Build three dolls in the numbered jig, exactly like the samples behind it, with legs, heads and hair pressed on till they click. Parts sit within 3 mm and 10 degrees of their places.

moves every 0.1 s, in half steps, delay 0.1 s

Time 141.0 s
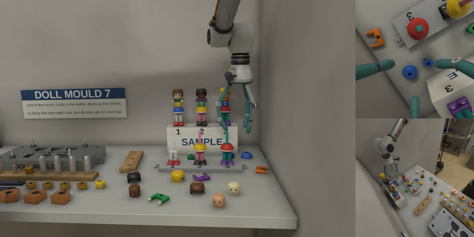C510 R549553492499600500459500591075t500456699i538522699m462522699e528434413

R509568509
R500538500
R498516496
hold
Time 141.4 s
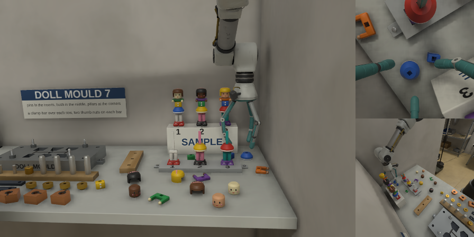C510 R552567495499600500459500591075t500456699i538522699m462522699e523443423

hold
hold
R495512496499500498500
R495524496
R495532496
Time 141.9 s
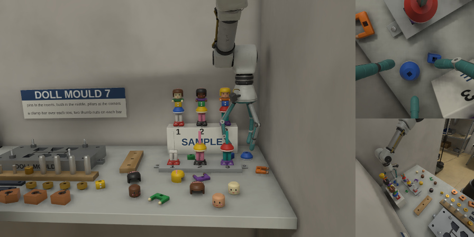C510 R553568495500600500459500591075t500456699i538522699m462522699e523443423

R496526497
R498516496
R497508495
R500502487
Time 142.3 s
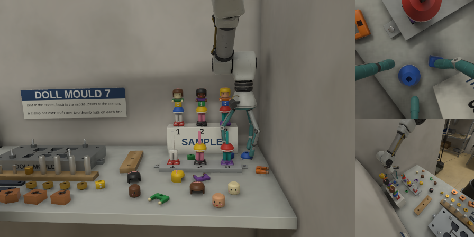C510 R553573495500600500459500591075t500456699i538522699m462522699e520447425

R504498478
R509498466
R511498461
R511498461
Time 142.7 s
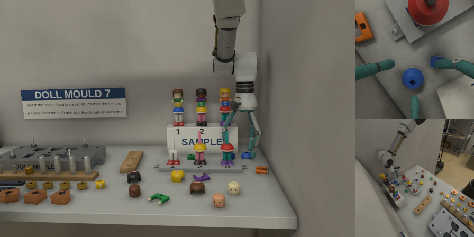C510 R554574492500600500459500591075t500456699i538523699m462522699e522445422

R509498464i501499501
R505496475
R502494486
R499484494
